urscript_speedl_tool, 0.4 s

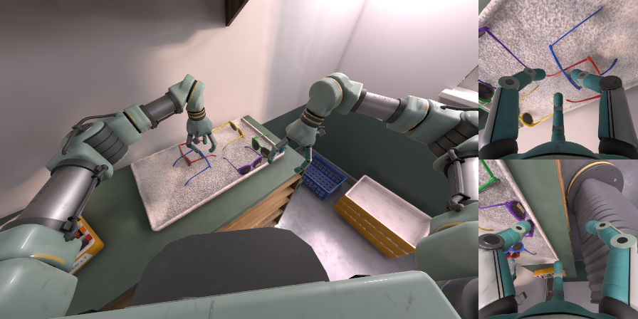R 154 419 364, -32 94 -13, -10 -17 -98, 96, tips 0 -56 147, 48 28 147, -48 28 147. L -147 469 475, -1 100 0, -84 -1 -55, 47, tips 0 31 146, 27 -16 147, -27 -16 147. Base. Camera 597, 0 76 65, 100 0 0

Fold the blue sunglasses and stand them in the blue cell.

speedl(in_tool([0.000, 0.000, 0.000, 0.00, 0.00, 0.00]), a=5) # right
rq_move(82) # right
set_thumb([0.000, 0.000, 0.000]) # right
set_index([0.000, 0.000, 0.000]) # right
set_middle([0.000, 0.000, 0.000]) # right
speedl(in_tool([0.014, 0.009, 0.119, 0.00, 0.00, 0.00]), a=5) # left
rq_move(209) # left
set_thumb([0.000, -0.007, 0.000]) # left
set_index([-0.009, 0.006, 0.000]) # left
set_middle([0.007, 0.002, 0.000]) # left
set_base([0.000, 0.000, 0.000])
